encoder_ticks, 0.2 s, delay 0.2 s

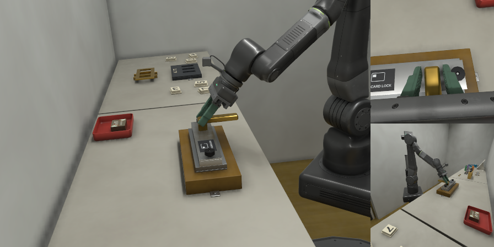R joints -59 9 114 -31 22 -137, 378 334 960, 48 42 -77, 66 -75 0, 36. Torso joints 329. Base. Camera -264 1185 1394, 59 -71 -39, -79 -61 -9
1380,2155,3340,1694,2294,487,36,329,0,0,2048

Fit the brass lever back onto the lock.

1370,2100,3248,1807,2430,365,70,329,0,0,2048
